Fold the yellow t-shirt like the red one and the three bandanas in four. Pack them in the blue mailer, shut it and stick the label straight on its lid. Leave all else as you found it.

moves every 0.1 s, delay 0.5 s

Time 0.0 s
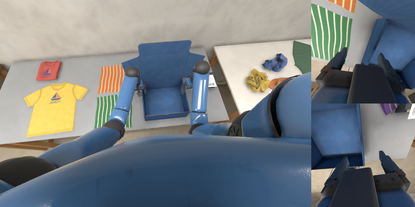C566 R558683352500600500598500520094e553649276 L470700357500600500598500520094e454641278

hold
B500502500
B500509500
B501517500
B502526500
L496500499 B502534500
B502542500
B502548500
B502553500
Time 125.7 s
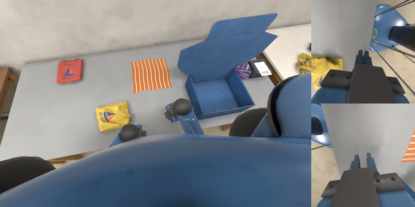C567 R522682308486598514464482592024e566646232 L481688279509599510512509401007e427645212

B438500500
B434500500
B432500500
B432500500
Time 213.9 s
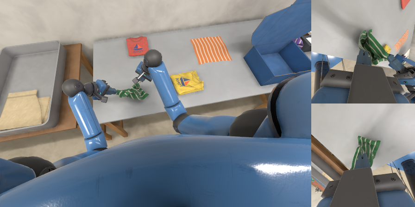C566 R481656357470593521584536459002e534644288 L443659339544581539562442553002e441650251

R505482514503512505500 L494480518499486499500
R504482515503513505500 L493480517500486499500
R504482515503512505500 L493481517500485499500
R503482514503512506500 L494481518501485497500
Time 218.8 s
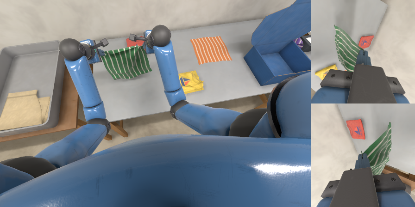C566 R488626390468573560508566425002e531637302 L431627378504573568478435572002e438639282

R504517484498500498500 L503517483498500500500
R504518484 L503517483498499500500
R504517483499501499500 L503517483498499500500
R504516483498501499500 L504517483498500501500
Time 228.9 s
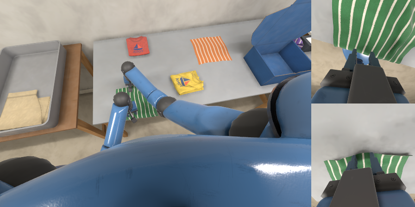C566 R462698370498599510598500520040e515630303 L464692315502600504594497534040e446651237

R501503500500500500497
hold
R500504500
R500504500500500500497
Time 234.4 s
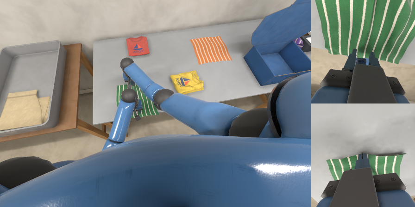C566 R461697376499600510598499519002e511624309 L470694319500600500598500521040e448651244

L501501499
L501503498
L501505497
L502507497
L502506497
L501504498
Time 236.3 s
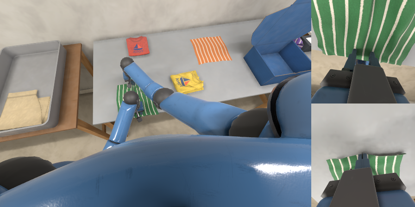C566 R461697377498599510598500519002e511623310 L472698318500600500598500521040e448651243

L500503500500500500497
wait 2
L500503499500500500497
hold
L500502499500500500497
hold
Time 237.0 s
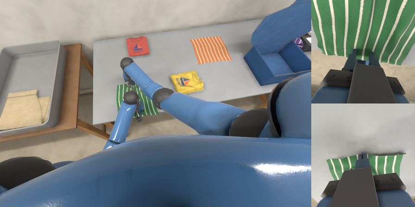C566 R461697377498599510598500519002e511623310 L472698318500600500598500521040e448651243

L500503500500500500497
hold
L500503500500500500497
hold
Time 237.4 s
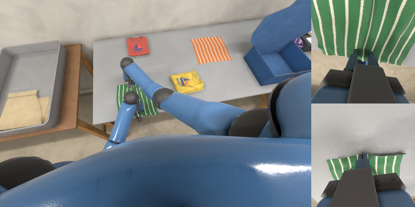C566 R461697377498599510598500519002e511623310 L472698318500600500598500521034e448651243

L500503499500500500497
hold
L500502499500500500497
hold
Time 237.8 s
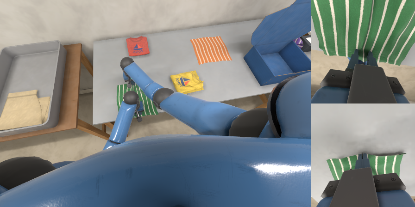C566 R461697377498599510598500519002e511623310 L472698318500600500598500521026e448651243

L500503500500500500497
hold
L500503500500500500497
hold
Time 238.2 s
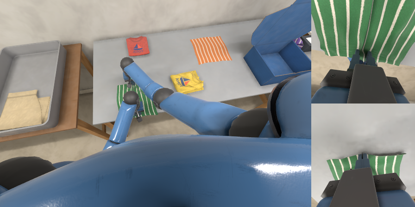C566 R461697377498599510598500519002e511623310 L472698318500600500598500521020e448651243

L500502499500500500497
hold
L500503500500500500497
hold
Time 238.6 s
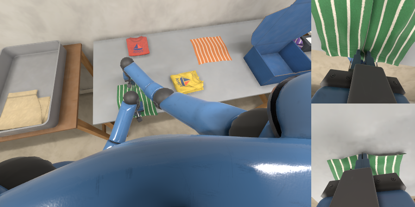C566 R461697377498599510598500519002e511623310 L472698318500600500598500521015e448651243

L500503500500500500497
hold
hold
hold
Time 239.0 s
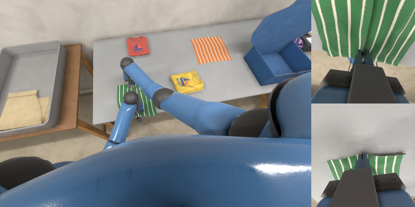C566 R461697377498599510598500519002e511623309 L472698318500600500598500521012e448651243

L500502499
hold
hold
L499503500
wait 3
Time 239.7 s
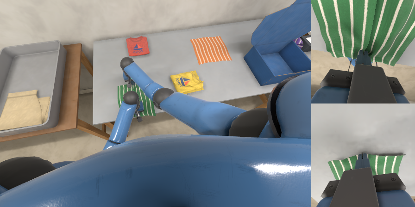C566 R461697377498599510598500519002e511623310 L472698318500600500598500521003e448651243

hold
hold
L500502499
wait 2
R500499500 L500501500500501500497
R501498500 L500498500
R503495500501500501500 L502494500501501499500
R505492500502500501500 L504490500503501498505
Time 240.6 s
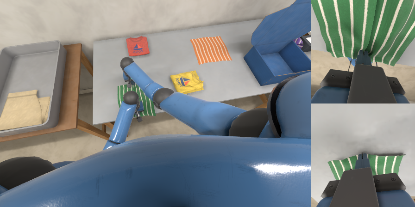C566 R461697377498599510598500519002e511623310 L472698318500600500598500521003e448651243

R507487500503500501500 L506486499503500498500
R508482500504500500500 L508482499503500497500
R510480500504500500500 L511480500504500496500
R511480500504500501500 L512480500505500496500
R513480501504500501500 L513480500505500495500
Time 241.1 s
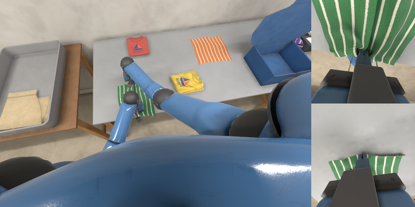C566 R462696377498599511598500519002e512625308 L472697318501600500598499520002e448651242

R514480501504500501500 L514480500504500495500
R514481501503500501500 L514481500504500495500
R515482500503500501500 L515482500504500495500
R516482500503500502500 L516482500504500495500
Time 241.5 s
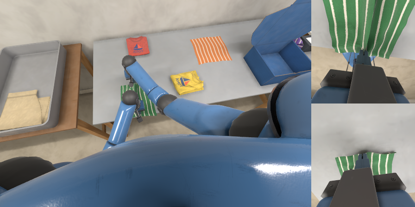C566 R465690377497599515598500519002e516630304 L475691318505600505598495519002e448651241

R516483500503500502500 L516482500504500495500
R516483501503500502500 L517483500504500495500
R516483501504500502500 L517483500504500495500
R517483500504500502500 L517483500504500496500
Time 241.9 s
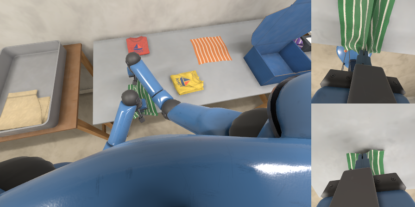C566 R471680377495597522598501520002e521635301 L482681318512598513597485518002e448651240

R517484499503500501500 L516484499504500496500
R513489497 L513488497504500496500
R507495494 L507495494502500497500
R497504492500500497500 L497504492
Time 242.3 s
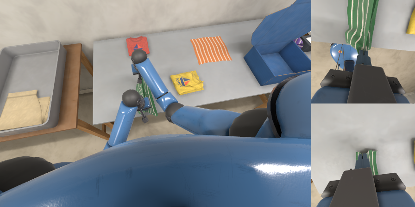C566 R478672377492596526598503520002e526638298 L489673318520596519596477517002e448651241

R488512492499500495500 L488513492498501500500
R484516494498501494500 L485517494497501501500
R484517495498501495500 L484517495497500501500
R484518496498501496500 L485517496497500501500
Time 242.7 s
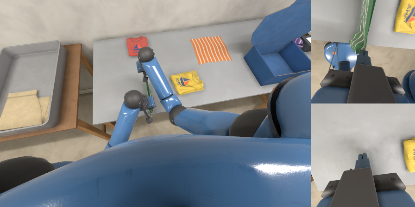C566 R485666377490595530598504520002e529640295 L495667318525593525594470516002e448651241

R485518496498500496500 L485518496497500501500
R485517496498500497500 L485518496497500500500
R485516496498501497500 L484517496497501500500
R484517496498501497500 L484516496497501501500
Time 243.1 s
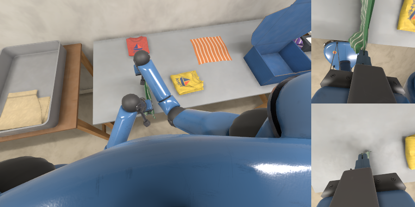C566 R482670374496596529598498519002e527640295 L492671315526594523594470516002e446651236

R483516496498500497500 L484516496497500501500
R483516496497500497500 L483516496497500501500
R484515496497500497500 L483516496497500501500
R483515496498500498500 L483515496497500501500
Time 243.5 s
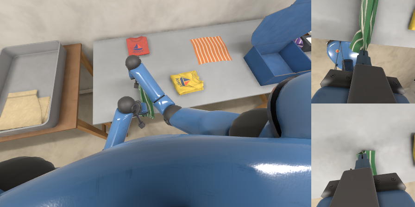C566 R475678372502597526598493519002e522638295 L485679313525595518594471517002e444651231

R483515496498501498500 L483515496497500501500
R484513496498500498500 L483514496497500500500
R485512496498500498500 L485512496497501500500
R487510497498500499500 L488510497498501501500
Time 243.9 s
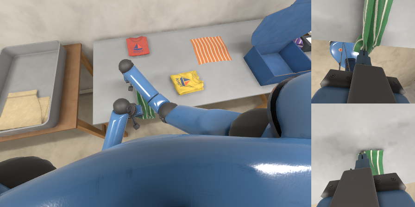C566 R468686370507597522598488518002e517634298 L478686311525596514595473518002e444651228

R490507498498500500500 L490508498499500501500
R493504499 L493505499
R496502499 L496502499499500500500
hold
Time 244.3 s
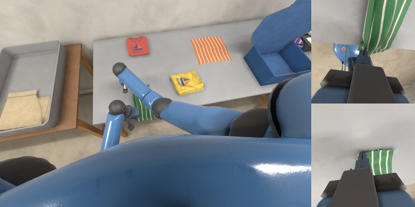C566 R460692368511598519597485518002e510629301 L470693309524597509595475519002e445650226

L500500500
hold
hold
R500500500500500499500
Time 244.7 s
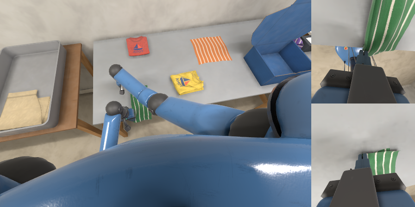C566 R456696367512598516597485518002e505624303 L466697308523597507595476519002e445650225

R500500501
R500500502 L500500502
R499499504 L499500504
R499499505 L499499505
R499500506 L499499506
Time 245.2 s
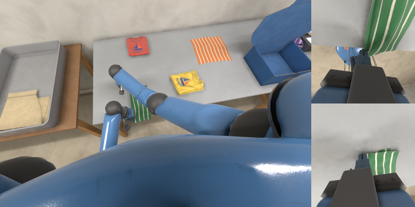C566 R455696367512598516597485518002e505624303 L466697308523597506595476519002e445650226

R499500506 L499500506
R499499506 L499499505
R499500504 L499499504
R499500502
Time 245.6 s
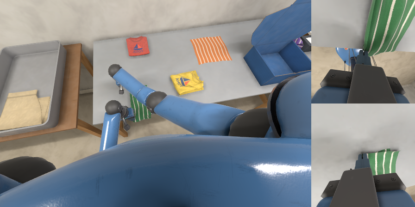C566 R455696368513598516597484518002e504622305 L465697310523597506595476519002e445650227

L500500501
hold
hold
hold
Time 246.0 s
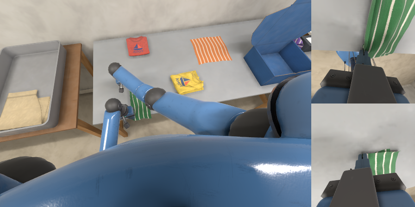C566 R455696371513598516597484518002e502619307 L465697312523597506595476519002e446651229

R500499500500500500540 L500499500500500500540
R500498500500500500540 L500498500500500500540
R500498500500500500540 L500498500500500500540
R500498500500500500540 L500498500500500500540
R500498500500500500533 L500498500500500500540
R500497500 L500497499500500500527
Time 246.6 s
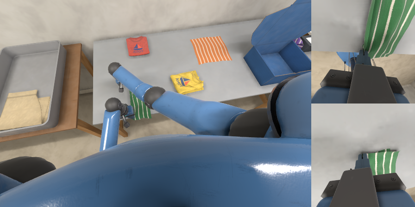C566 R454696371513598516597484518002e502618308 L465697313523597506595476519002e446651230

R502493500501498501500 L497494499502503501500
R504488499501496502500 L494490499504507503500
R507486497501494502500 L493488498505510503500
R510485495502494502500 L493487497506511503500
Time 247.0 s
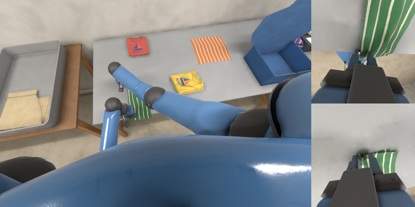C566 R454695371513598516597484518042e502618308 L465696313523597506595476519035e446651230

R515486492502493503500 L494488497506511504500
R518488490502492503500 L496490498506512504500
R517492491503490501500 L498494499507512505500
R514496492504488499500 L499497500507511506500
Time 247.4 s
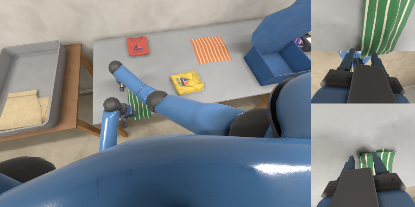C566 R455692371510598518596486522055e505622305 L463693312521597508597478511055e446651229

R513497490505486499500 L499498500507511505500
R515497487505486499500 L499498499507511505500
R518497484505486498500 L500498498507511505500
R520497481505486498500 L501498498508511506500
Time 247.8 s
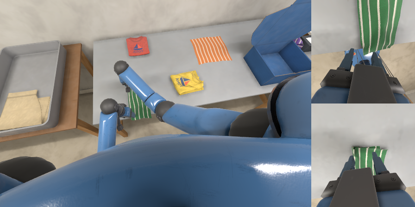C566 R462686368504597522594489533055e514632298 L461688311518597514598483492055e446650226

R520497480505486499500 L501498498508511506500
R520497479505487499500 L500498498507511505500
R521498478505487499500 L500498498507510505500
R520498477504486499500 L501498498507510505500
